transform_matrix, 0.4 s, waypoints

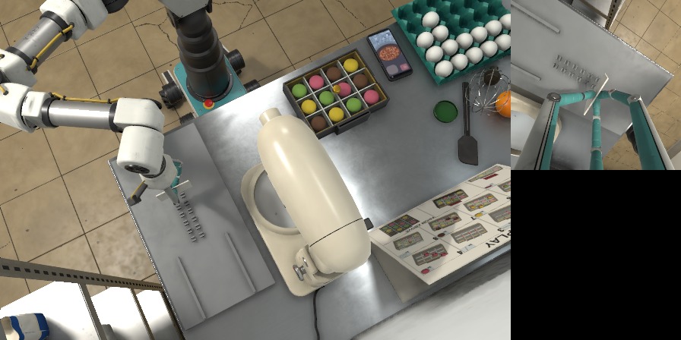R 536 -295 95, 0 0 -100, -100 3 0, 0, tips 0 -6 199, 4 4 199, -4 4 199. Base. Camera 895 -214 1189, -26 11 -96, 48 88 -3
matrix: -0.028 -1.000 0.000 0.536 -1.000 0.028 0.002 -0.295 -0.002 0.000 -1.000 0.095; gripper: 0.000; thumb: 0.000 -0.006 0.199; index: 0.004 0.004 0.199; middle: -0.004 0.004 0.199
base: 0.000 0.000 0.000

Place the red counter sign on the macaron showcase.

matrix: -0.028 -1.000 -0.004 0.513 -0.999 0.028 -0.017 -0.218 0.017 0.003 -1.000 0.133; gripper: 0.023; thumb: 0.000 0.013 0.191; index: -0.017 -0.010 0.188; middle: 0.017 -0.011 0.187
